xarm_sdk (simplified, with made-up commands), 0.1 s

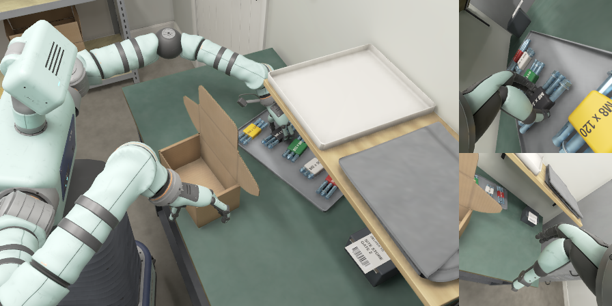R 454 -261 1140, 0 0 -100, 100 0 0, 81, tips 13 -10 103, 18 89 104, 3 90 105. L 705 198 859, 8 6 -99, -62 78 0, 35, tips 13 -16 104, 17 -64 105, 3 -64 105. Base. Camera 480 -701 1856, 5 64 -77, 100 -7 1
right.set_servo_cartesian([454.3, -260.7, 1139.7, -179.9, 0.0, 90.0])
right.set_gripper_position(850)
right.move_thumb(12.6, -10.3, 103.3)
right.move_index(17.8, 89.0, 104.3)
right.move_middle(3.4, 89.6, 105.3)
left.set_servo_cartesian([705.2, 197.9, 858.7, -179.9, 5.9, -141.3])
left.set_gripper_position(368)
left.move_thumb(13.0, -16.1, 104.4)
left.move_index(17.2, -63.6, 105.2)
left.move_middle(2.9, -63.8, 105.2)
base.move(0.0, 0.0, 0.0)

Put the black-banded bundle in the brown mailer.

right.set_servo_cartesian([454.4, -260.6, 1139.6, -179.9, 0.0, 90.0])
left.set_servo_cartesian([704.9, 197.9, 864.9, -179.8, 5.9, -141.4])
left.set_gripper_position(215)
left.move_thumb(16.0, -48.5, 93.1)
left.move_index(16.9, -41.4, 99.2)
left.move_middle(3.4, -51.1, 101.7)
base.move(0.1, -0.1, 0.0)
